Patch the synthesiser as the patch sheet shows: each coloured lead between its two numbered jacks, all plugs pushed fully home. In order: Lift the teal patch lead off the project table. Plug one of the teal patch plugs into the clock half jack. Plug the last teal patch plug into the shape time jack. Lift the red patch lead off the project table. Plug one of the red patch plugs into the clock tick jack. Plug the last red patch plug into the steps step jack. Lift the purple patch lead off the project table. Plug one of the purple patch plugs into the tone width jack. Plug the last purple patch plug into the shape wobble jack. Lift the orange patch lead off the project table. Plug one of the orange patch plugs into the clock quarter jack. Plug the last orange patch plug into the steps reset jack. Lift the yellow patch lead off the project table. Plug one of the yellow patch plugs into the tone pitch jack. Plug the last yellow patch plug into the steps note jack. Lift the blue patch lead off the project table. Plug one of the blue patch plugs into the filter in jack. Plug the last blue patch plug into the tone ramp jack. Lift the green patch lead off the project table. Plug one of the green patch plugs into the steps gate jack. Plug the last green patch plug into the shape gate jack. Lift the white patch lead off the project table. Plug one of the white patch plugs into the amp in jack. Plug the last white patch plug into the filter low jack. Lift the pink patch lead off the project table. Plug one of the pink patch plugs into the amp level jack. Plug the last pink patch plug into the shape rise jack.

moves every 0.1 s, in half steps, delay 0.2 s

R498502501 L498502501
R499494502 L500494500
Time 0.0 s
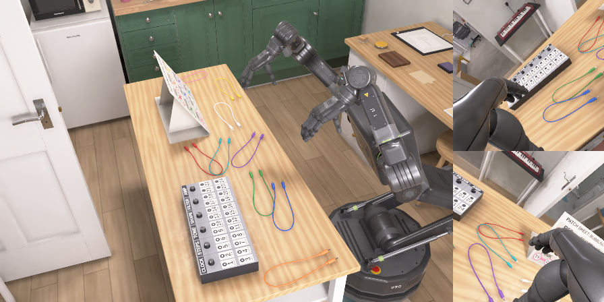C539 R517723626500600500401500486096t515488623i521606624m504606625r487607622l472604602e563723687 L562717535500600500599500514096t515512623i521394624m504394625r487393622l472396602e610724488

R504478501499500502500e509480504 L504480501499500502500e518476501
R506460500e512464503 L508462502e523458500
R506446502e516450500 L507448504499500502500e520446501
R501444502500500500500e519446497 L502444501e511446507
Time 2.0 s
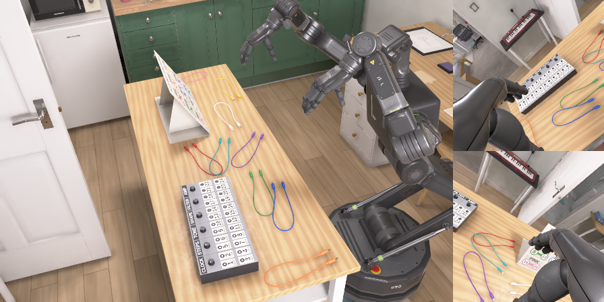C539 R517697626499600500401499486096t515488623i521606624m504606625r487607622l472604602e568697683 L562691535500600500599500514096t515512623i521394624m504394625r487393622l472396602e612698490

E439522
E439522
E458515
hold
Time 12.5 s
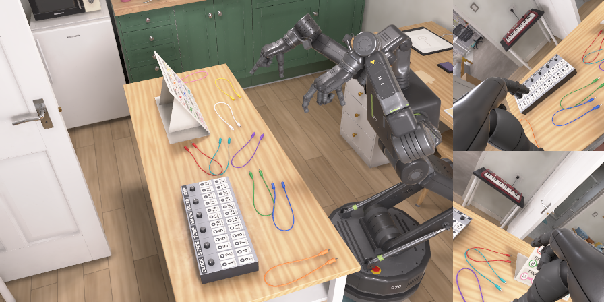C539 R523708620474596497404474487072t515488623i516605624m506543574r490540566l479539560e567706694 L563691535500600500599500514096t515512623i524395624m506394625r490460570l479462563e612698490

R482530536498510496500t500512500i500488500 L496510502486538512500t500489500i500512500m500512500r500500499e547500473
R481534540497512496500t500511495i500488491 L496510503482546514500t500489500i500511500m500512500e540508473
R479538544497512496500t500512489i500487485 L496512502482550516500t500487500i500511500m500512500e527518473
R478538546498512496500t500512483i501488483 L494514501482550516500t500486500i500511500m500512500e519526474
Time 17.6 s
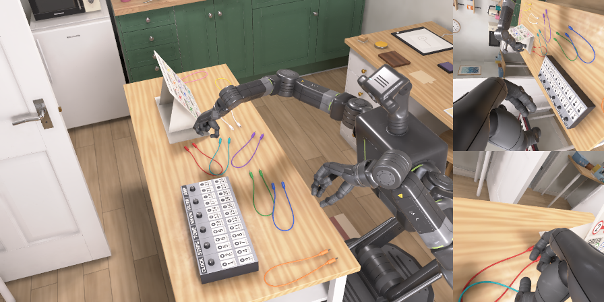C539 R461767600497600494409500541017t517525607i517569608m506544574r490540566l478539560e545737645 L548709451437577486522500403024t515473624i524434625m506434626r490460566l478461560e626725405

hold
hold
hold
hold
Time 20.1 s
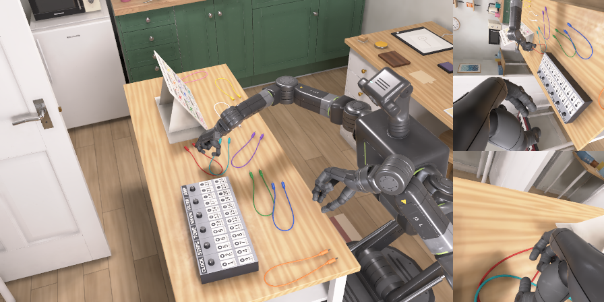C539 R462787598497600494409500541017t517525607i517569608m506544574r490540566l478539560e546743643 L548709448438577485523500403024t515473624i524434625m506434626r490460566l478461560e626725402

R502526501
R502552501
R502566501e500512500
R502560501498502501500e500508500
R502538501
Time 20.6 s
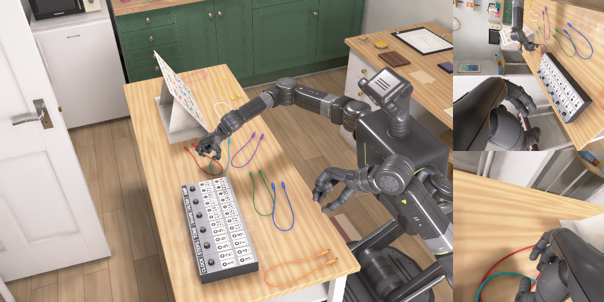C539 R462796598497600494409500541017t517525607i517569608m506544574r490540566l478539560e546745643 L548709448438577485523500403024t515473624i524434625m506434626r490460566l478461560e626725402

R502514501
R502502501
hold
R502502501
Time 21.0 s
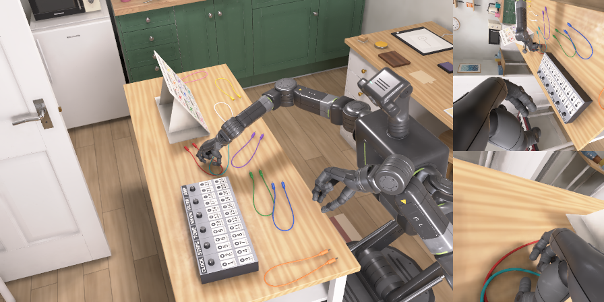C539 R462800598497600493409500541017t517525607i517569608m506544574r490540566l478539560e546746643 L548709448438577485523500403024t515473624i524434625m506434626r490460566l478461560e626725402

R502504501
R502508501
R502510501
R502512501502500499500
R502510501
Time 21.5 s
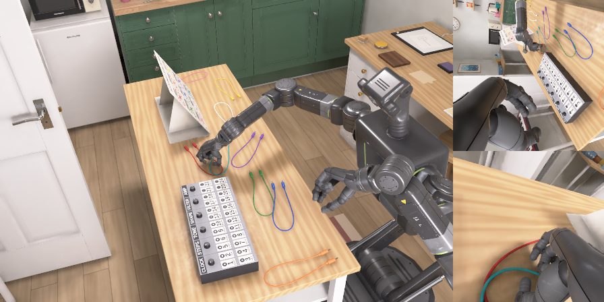C539 R462801598497600493409500541017t517525607i517569608m506544574r490540566l478539560e546746643 L548709448438577485523500403024t515473624i524434625m506434626r490460566l478461560e626725402

R502510499
R502510499
R502510499
R500510500
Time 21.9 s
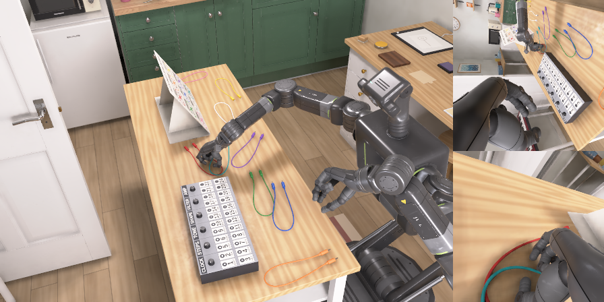C539 R462803598497600494409500541017t517525607i517569608m506544574r490540566l478539560e545747643 L548709448438577485523500403024t515473624i524434625m506434626r490460566l478461560e626725402

R502500501
hold
hold
hold
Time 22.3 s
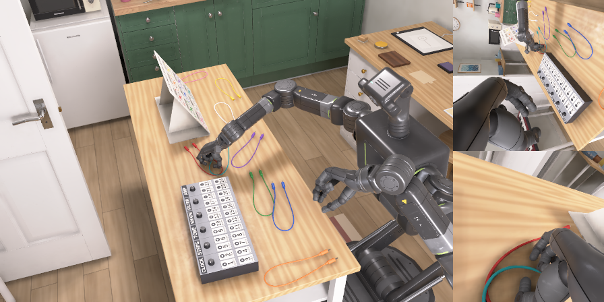C539 R462804598497600494409500541016t517525606i517569608m506544574r490540566l478539560e545747643 L548709448437577485523500403024t515473624i524434625m506434626r490460566l478461560e626725402

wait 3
R501502498
R501504498
R502506501
R502506501
Ri500501500
hold
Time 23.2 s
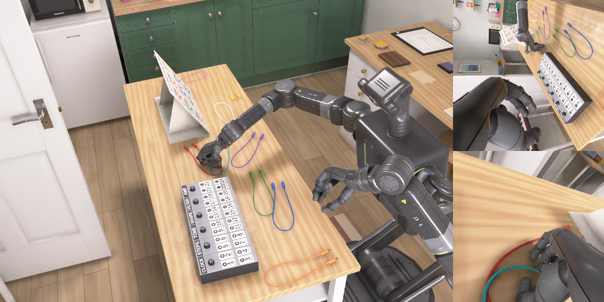C539 R462804598497600494409500541016t517525606i517569608m506543574r490540566l478539560e545747643 L548709448438577485523500403024t515473624i524434625m506434626r490460566l478461560e626725402

hold
R502506501t500505500i500496500
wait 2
Ri501496500
Ri501496501
R502506501i501496501
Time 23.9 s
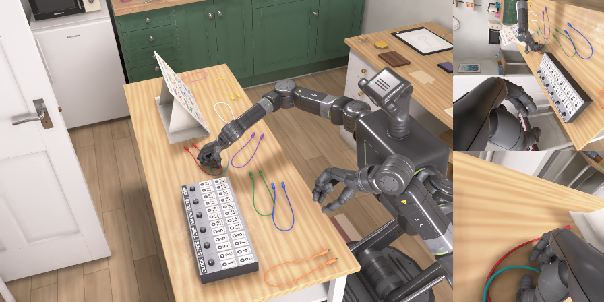C539 R462804598497600494409500541011t517529606i517566607m506543574r490540566l478539560e545747643 L548709448438577485523500403024t515473624i524434625m506434626r490460566l478461560e626725402

Rt501502501i500496501
Rt501503500i500495500
Rt500504500
Rt500504500i500495500
Rt500503500i500496500
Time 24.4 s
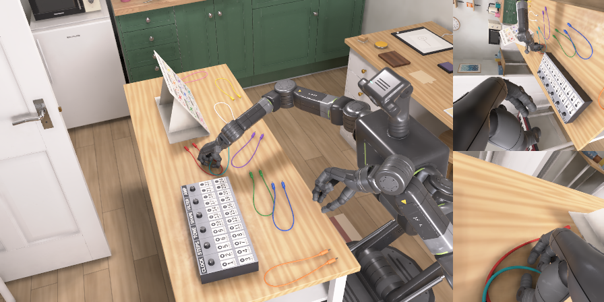C539 R461804598497600494409500541006t517531606i518560608m506543574r490540566l478539560e545747643 L548709448438577485523500403024t515473624i524434625m506434626r490460566l478461560e626725402

Rt500503500i500496500
Rt500503500i500496500
Ri500496501
Rt500503501i500496501
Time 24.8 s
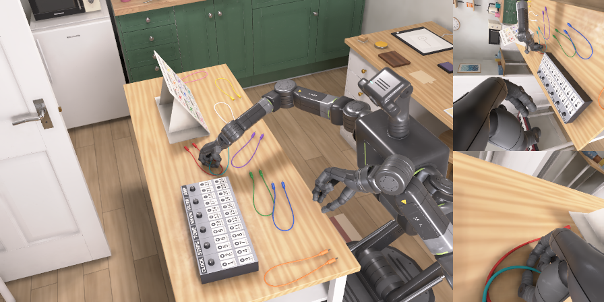C539 R461804598497600494409500541000t517536606i519555607m506543574r490540566l478539560e545748643 L548709448438577485523500403024t515473624i524434625m506434626r490460566l478461560e626725402

Rt500503500i500496500
Rt500504500i501495499
Rt500505500
Rt500500499i500499500
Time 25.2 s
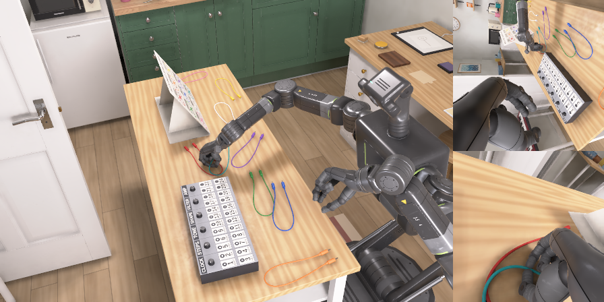C539 R461804598497600494409500541000t517537607i519553608m506543574r490540566l478539560e545747643 L548709448438577485523500403024t515473624i524434625m506434626r490460566l478461560e626725402

Rt501508496i501493496m500500499r500500499l501501499
Rt502516490i503486490m500500497r500500497l501501497
R502506501t503522485i505481485
Rt503521486m500500497r500500497
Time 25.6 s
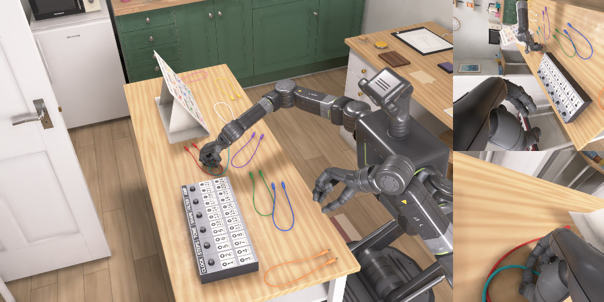C539 R461804598497600494409500541000t518537606i519552608m506543574r490540566l479539560e545747643 L548709448438577485523500403024t515473624i524434625m506434626r490460566l478461560e626725402

Rm500500497r500500497l500500498
Rm500500497l500500498
R502504499m500500497r500500497l500500498
Rm500500497r500500497l501501498
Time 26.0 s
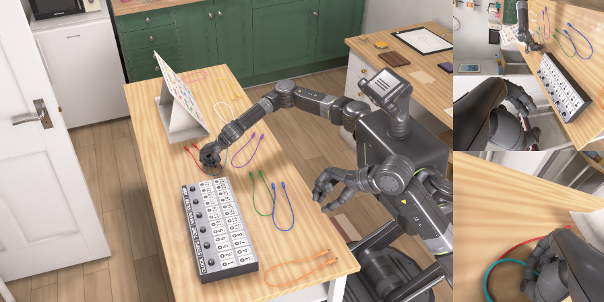C539 R461804598497600494409500541000t518541605i520549606m506543570r490540562l479540556e545748643 L548709448438577485523500403024t515473624i524434625m506434626r490460566l478461560e626725402

R502506499m500500497l501501498
Ri504483487m500500497r500501497l500501498
Rm500500497l500500498
Rm500501498l500501498
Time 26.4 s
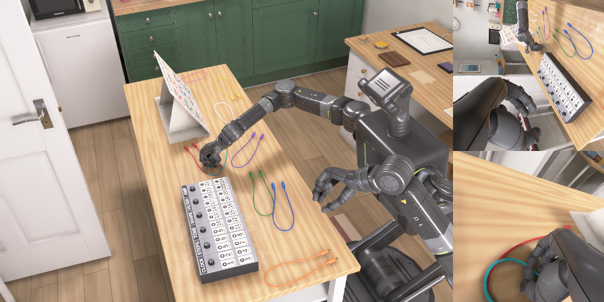C539 R461804598497600494409500541000t518541605i520550606m507544566r490540559l479540554e545748643 L548709448438577485523500403024t515473624i524434625m506434626r490460566l478461560e626725402

Rr499501499
Rm500501499l500501499
R502500501r499502499
R502490501
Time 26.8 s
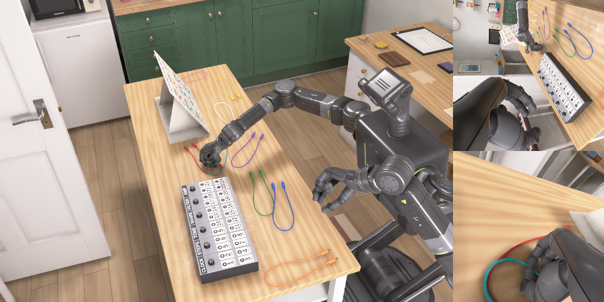C539 R461804598497600494409500542000t518541605i520550606m507544563r490541557l479541551e545748643 L548709448438577485523500403024t515473624i524434625m506434626r490460566l478461560e626725402

R502466501
R502428499
R502422499
R502454499
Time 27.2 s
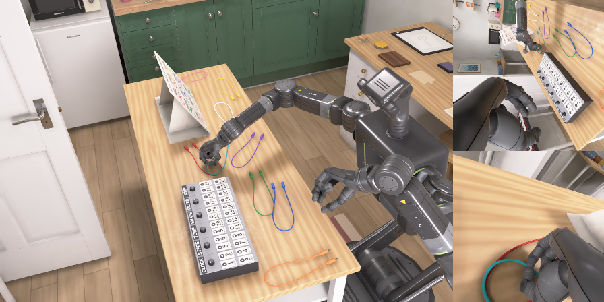C539 R462800598497600494409500541000t518541605i520550606m507545563r490542556l478542551e545747643 L548709448438577485523500403024t515473624i524434625m506434626r490460566l478461560e626725402

R502490501
hold
hold
hold
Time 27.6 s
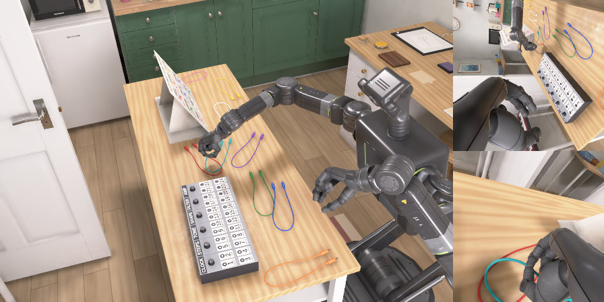C539 R462791598497600494409500541000t518541605i520550606m507545563r490543556l478542551e546744643 L548709448438577485523500403024t515473624i524434625m506434626r490460566l478461560e626725402

hold
hold
hold
hold
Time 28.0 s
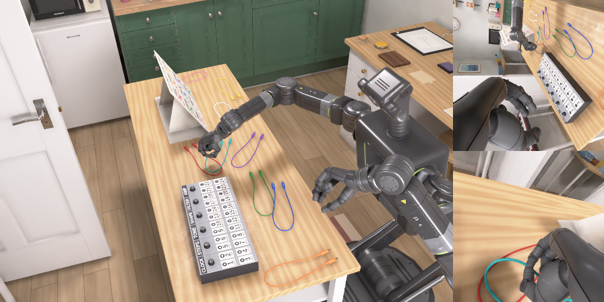C539 R462791598497600494409500541000t518541605i520550606m507545563r490543556l478542551e546744643 L548709448438577485523500403024t515473624i524434625m506434626r490460566l478461560e626725402

hold
R502484501
R502466501501498502500
R502446499503498503500
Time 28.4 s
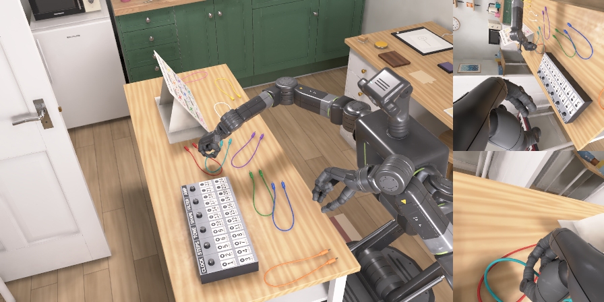C539 R462791598498600494409500541000t518541605i520550606m507545563r490543556l478542551e546744643 L548709448438577485523500403024t515473624i524434625m506434626r490460566l478461560e626725402

R502436499505500504500
R502430499505500504500e494474494
R502432499505500504500e495472494
R502432499503500505500t503519487
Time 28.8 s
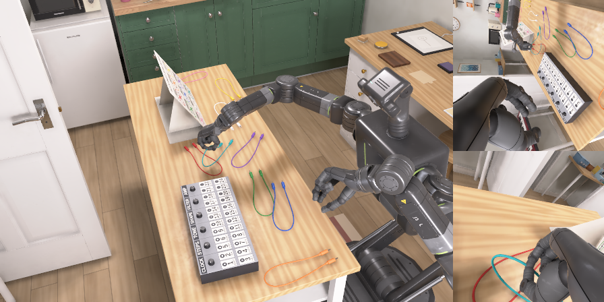C539 R462779598495600496409497541000t518541605i520550606m507545563r490543556l478542551e546742643 L548709448438577485523500403024t515473624i524434625m506434626r490460566l478461560e626725402

R502432499503500505500
R502432501503500503500
R501432498503500503500
R502432499503500503500
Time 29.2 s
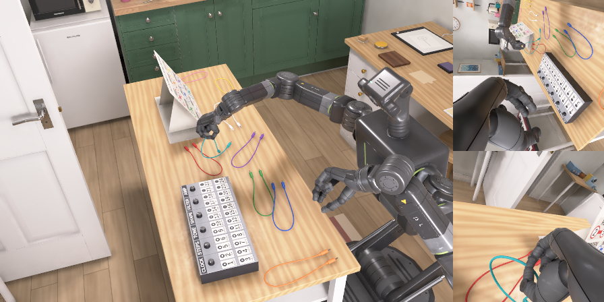C539 R462765598492600499409493541000t518541605i520550606m507545563r490543556l478542551e545737642 L548709448438577485523500403024t515473624i524434625m506434626r490460566l478461560e626725402

R502432499503500503500
R502430501503500503500i504482487e490470484
R502432501503500503500e492468485
R502432499503500503500e493466483
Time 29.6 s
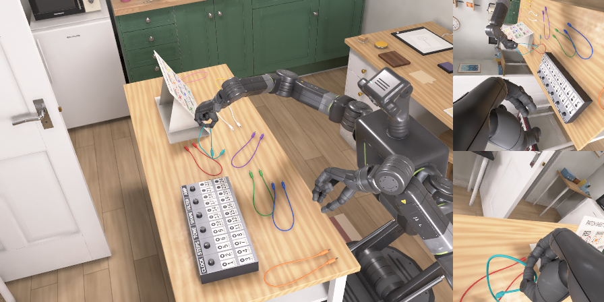C539 R462750598490599501409491541000t518541605i520550606m507545563r490543556l478542551e543733640 L548709448438577485523500403024t515473624i524434625m506434626r490460566l478461560e626725402

R502432499503500503500
R504430501503502503500t503520486
R504434499505500504500
R502432499505500504500
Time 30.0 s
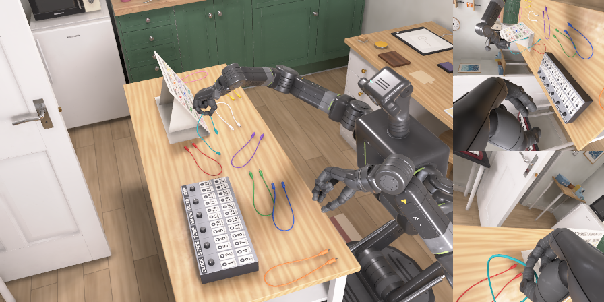C539 R462734598488599503409488541000t518541605i520549606m507545563r490543556l478542551e541725636 L548709448438577485523500403024t515473624i524434625m506434626r490460566l478461560e626725402

R502432499503500503500i504482486
R502432499503500503500
R504434501503500503500
R502448501503500503500
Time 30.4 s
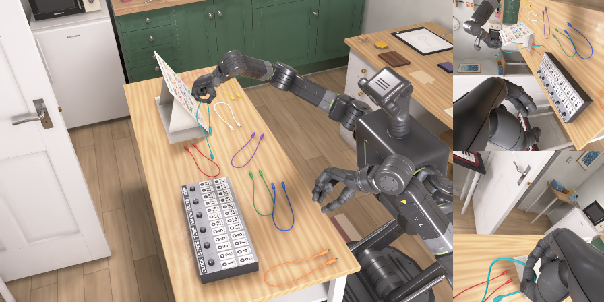C539 R462722598486599505410485540000t518541606i520549606m507545563r490543556l478542551e540721632 L548709448438577485523500403024t515473624i524434625m506434626r490460566l478461560e626725402

R502464501
R502482501
hold
hold
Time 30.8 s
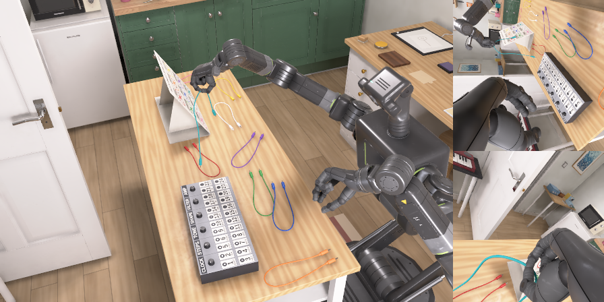C539 R462712598484599507410483540000t518541606i520549606m507545563r490543556l478542551e539715628 L548709448438577485523500403024t515473624i524434625m506434626r490460566l478461560e626725402

hold
hold
hold
R504502501
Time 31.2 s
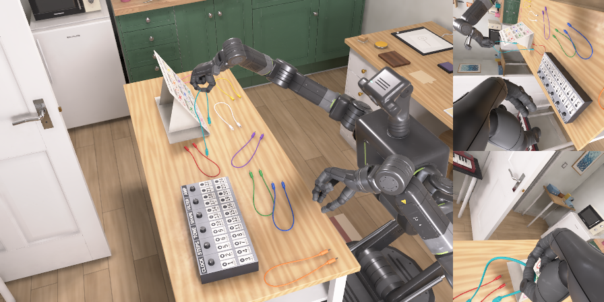C539 R462711598484599507410483540000t518541606i520549606m507545563r490543556l478542551e539715628 L548709448438577485523500403024t515473624i524434625m506434626r490460566l478461560e626725402

hold
hold
hold
hold
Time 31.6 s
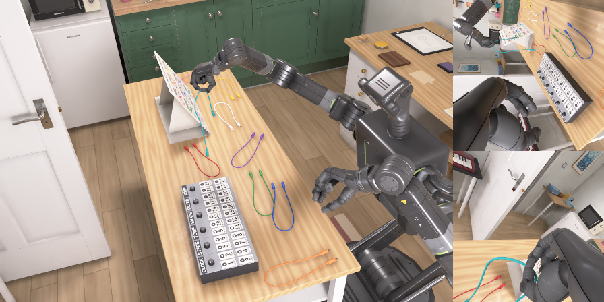C539 R462711598484599507410483540000t518541606i520549606m507545563r490543556l478542551e539715628 L548709448438577485523500403024t515473624i524434625m506434626r490460566l478461560e626725402

hold
hold
hold
hold
